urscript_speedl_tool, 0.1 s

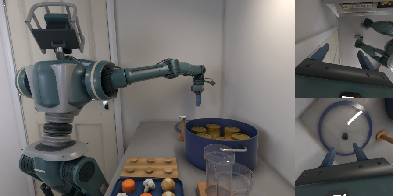R 317 228 1071, 0 100 1, -40 0 -92, 56. L -256 179 1176, 1 100 -1, -36 -1 -93, 90. Base. Camera 392, -1 17 99, 100 4 0

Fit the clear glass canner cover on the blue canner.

speedl(in_tool([0.006, 0.008, 0.179, 0.00, 0.00, 0.00]), a=5) # right
rq_move(125) # right
speedl(in_tool([0.000, 0.000, 0.000, 0.00, 0.00, 0.00]), a=5) # left
rq_move(47) # left
set_base([0.000, 0.000, 0.00])
